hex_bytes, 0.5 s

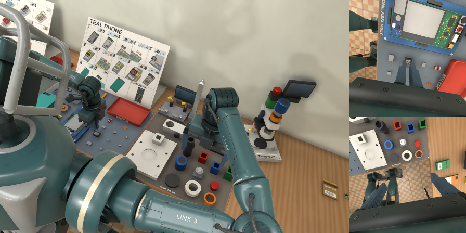R 170 622 475, 0 100 0, 92 0 -40, 110. L -205 844 728, 0 100 0, 40 0 91, 9. Base. Camera 1675, 10 71 70, 99 -14 0

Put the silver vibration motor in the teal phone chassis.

800800800800800800000C1C626827800800800F06800800800
